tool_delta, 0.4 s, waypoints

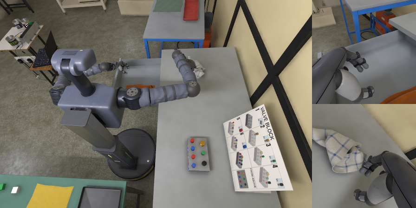R 162 958 886, -4 100 2, 97 3 23, 37, tips 15 21 124, 24 73 125, 6 73 125, -10 40 66, -21 39 60. L -361 1022 993, 54 84 -4, -17 6 -98, 40, tips 14 -19 124, 24 -74 126, 6 -75 125, -10 -40 66, -22 -39 60. Base. Camera 1919, -8 85 52, 100 10 0

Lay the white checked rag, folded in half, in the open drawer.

R484604473496497551500t500500500i500500500m500500500r500500500l500500500 L498464496504515498501t500500500i500500500r500500500l500500500 B500500500
